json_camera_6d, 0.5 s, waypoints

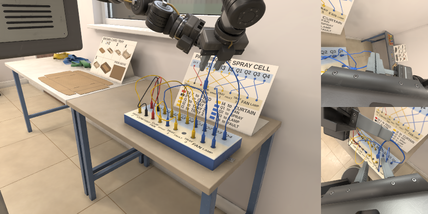R 143 -119 645, -12 45 89, 98 -6 17, 36. L 174 -173 692, 85 52 -3, 20 -37 -91, 1. Base. Camera 1208, 1 -92 -40
{"right": {"position": [0.143, -0.119, 0.645], "rotation": [-0.129, -0.892, 0.433, 0.984, -0.061, 0.169], "gripper": 0.036}, "left": {"position": [0.174, -0.173, 0.692], "rotation": [0.485, -0.767, 0.421, 0.197, -0.373, -0.907], "gripper": 0.001}, "base": [0.000, 0.000, 0.000]}

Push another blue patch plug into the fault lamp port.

{"right": {"position": [0.149, -0.083, 0.697], "rotation": [-0.062, -0.896, 0.440, 0.977, 0.035, 0.210], "gripper": 0.036}, "left": {"position": [0.173, -0.173, 0.692], "rotation": [0.485, -0.767, 0.421, 0.197, -0.373, -0.907], "gripper": 0.000}, "base": [0.000, 0.000, 0.000]}
